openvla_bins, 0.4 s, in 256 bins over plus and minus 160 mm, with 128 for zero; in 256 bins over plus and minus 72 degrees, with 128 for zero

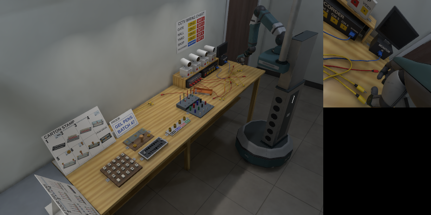R 828 -454 2502, 9 79 60, -45 -50 74, 13, tips 17 27 106, 17 67 107, 7 43 74. Base. Camera 1243, -6 -80 -59

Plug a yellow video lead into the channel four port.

147 139 153 129 133 131 30 128 129 128 128 127 128 127 128 128 128 128 128
